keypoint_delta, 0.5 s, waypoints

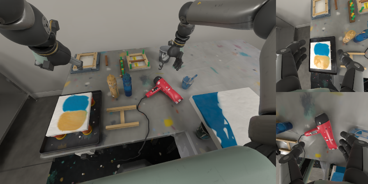R 199 437 565, -15 99 -2, 94 15 30, 99, tips 0 -59 145, 23 58 147, 0 57 147, -23 58 147. L -288 260 350, -31 79 53, 95 31 9, 88, tips 0 54 145, 23 -52 147, 0 -52 147, -23 -53 147. Base. Camera 647, 0 78 63, 100 0 0

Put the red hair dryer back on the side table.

R500498498504501501496499499t500500500i500500500m500500500r500500500 L500499497504500502496496502t500500500i500500500m500500500r500500500 B416500500
